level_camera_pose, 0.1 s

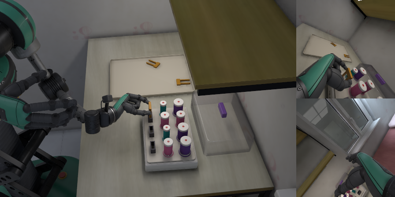R -207 440 465, 72 16 67, 67 10 -74, 96, tips 15 -12 123, 21 106 124, 4 106 125, -13 107 122, -28 104 102. L -26 824 769, 93 35 6, 7 0 -100, 22, tips 13 -19 125, 15 -68 125, 7 -44 68, -10 -41 60, -22 -40 54. Base. Camera 946, -2 71 70, 100 3 0
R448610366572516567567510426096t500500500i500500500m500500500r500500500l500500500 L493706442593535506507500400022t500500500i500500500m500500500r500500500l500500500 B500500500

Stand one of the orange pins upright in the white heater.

L493707442593536506507500400007t500495499i501505499r500501501l501500501
